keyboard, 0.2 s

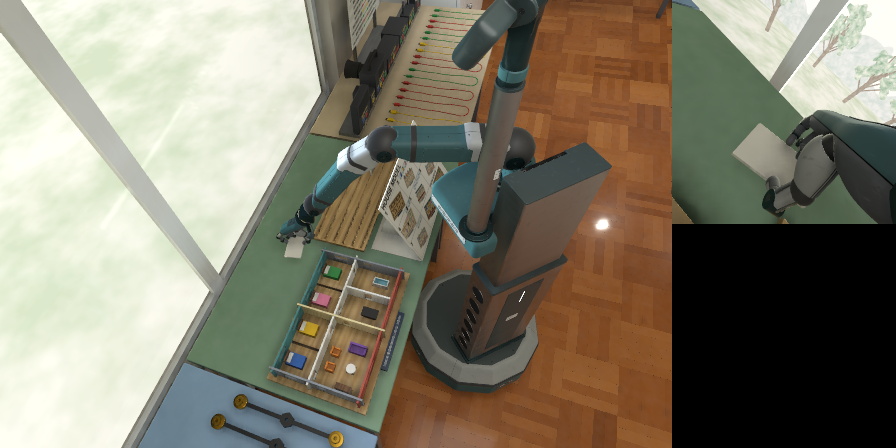R -321 1369 874, 4 100 -8, -98 5 17, 35, tips 15 13 112, 16 81 112, 6 45 63. Base. Camera 2203, -10 82 57, 99 12 0

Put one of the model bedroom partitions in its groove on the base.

> d23 r4 w37 k5 e12 l4 x15
